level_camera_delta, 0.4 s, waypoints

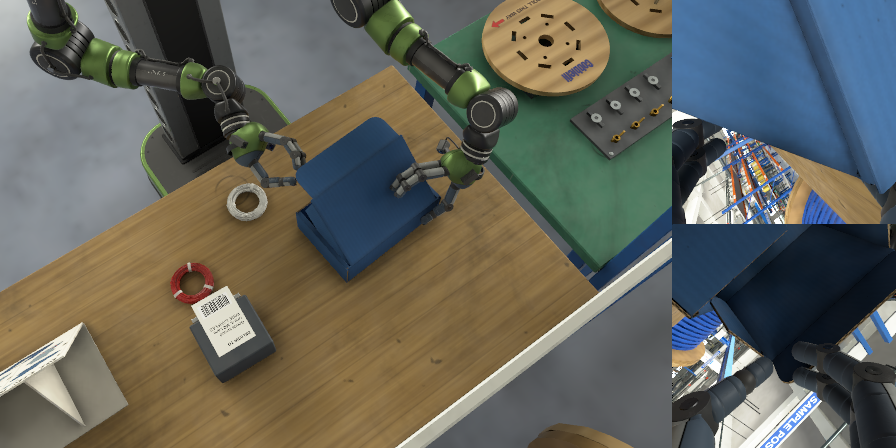R -80 1066 589, 79 -9 -60, 46 -56 69, 15, tips 0 -18 145, 12 15 146, -12 14 145. L 156 1123 549, -77 43 -46, 56 81 -18, 96, tips 0 57 146, 12 -56 147, -12 -56 147. Base. Camera 1217, 0 91 41, 100 0 0

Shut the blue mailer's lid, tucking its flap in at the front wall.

R549465547561515477502t500500500i500502501m500502501 L500501500500500499497t500500500i500504501m500500500 B500500500
